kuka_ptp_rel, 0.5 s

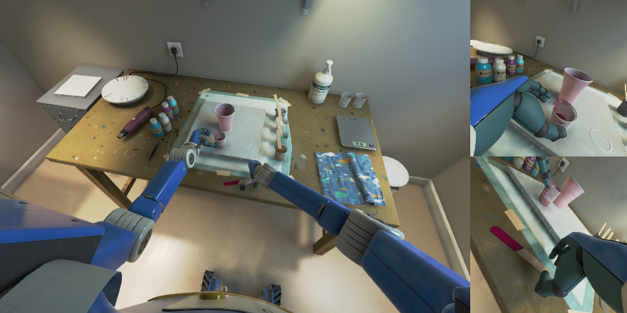R joints 39 10 -62 53 11 -37 50, 597 22 8, 3 1 -100, 95 32 3, 18, tips 17 24 106, 17 70 108, 6 43 74. L joints 21 12 -5 55 -155 12 -123, 715 221 94, 56 -61 -56, -73 -68 0, 68, tips 15 -5 125, 21 -88 126, 4 -88 125. Torso joints 768. Camera 127 14 788, 59 11 -80, 18 -98 0

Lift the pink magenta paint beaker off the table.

R: PTP_REL {A1 0.22, A2 -2.57, A3 -0.14, A4 -6.24, A5 -1.23, A6 4.16, A7 0.49}
R: GRIP(19.0)
L: PTP_REL {A1 7.32, A2 -1.07, A3 -3.42, A4 -14.59, A5 6.32, A6 -7.84, A7 -3.60}
L: GRIP(68.0)
SET_torso({t1 -0.8})
